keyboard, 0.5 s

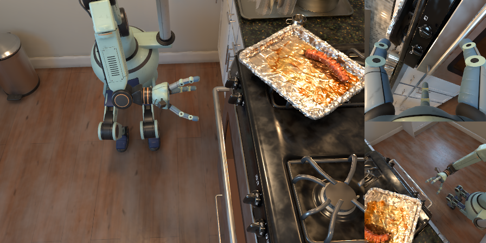R 26 898 787, 100 5 3, -5 100 0, 142, tips 0 -82 147, 71 41 147, -71 41 147. Camera 1467, -2 80 60, 100 2 0

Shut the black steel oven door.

esc
